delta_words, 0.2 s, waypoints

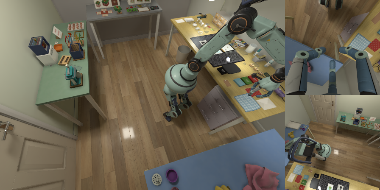R 772 667 415, 1 100 -1, 96 0 29, 42, tips 0 -29 147, 25 15 147, -25 14 146. Base. Camera 1760, 1 86 51, 100 -1 0

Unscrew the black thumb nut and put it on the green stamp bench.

R down 20 away 1 tipaway 0 close 1t500501500i500500500m500500500 B500500500
